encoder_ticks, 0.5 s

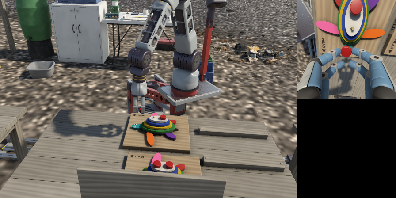R joints 61 18 118 -2 43 -36, 516 -406 128, -2 -1 -100, 92 -40 -1, 24, tips 19 -20 146, 18 20 146, -18 13 144, -18 -13 144. Torso joints 355. Camera 1434 -826 752, -77 40 -49, 45 89 2
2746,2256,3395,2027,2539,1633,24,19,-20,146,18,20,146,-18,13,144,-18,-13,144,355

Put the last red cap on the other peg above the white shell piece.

2672,2246,3434,2030,2514,1808,9,19,-15,145,18,12,144,-18,13,144,-18,-13,144,355
